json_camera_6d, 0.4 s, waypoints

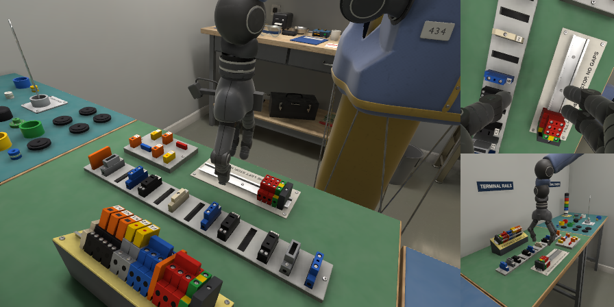R 2 15 528, -5 83 55, 31 -52 80, 71, tips 0 -47 177, 15 46 178, -15 46 179. Camera 418, 5 -83 -56
{"arm": {"position": [0.002, 0.015, 0.528], "rotation": [-0.949, -0.210, 0.234, 0.310, -0.515, 0.799], "gripper": 0.071, "thumb": [0.000, -0.047, 0.177], "index": [0.015, 0.046, 0.178], "middle": [-0.015, 0.046, 0.179]}}

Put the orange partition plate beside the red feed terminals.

{"arm": {"position": [-0.155, -0.019, 0.563], "rotation": [-0.949, -0.216, 0.230, 0.311, -0.515, 0.799], "gripper": 0.071, "thumb": [0.000, -0.047, 0.177], "index": [0.015, 0.046, 0.178], "middle": [-0.015, 0.047, 0.178]}}
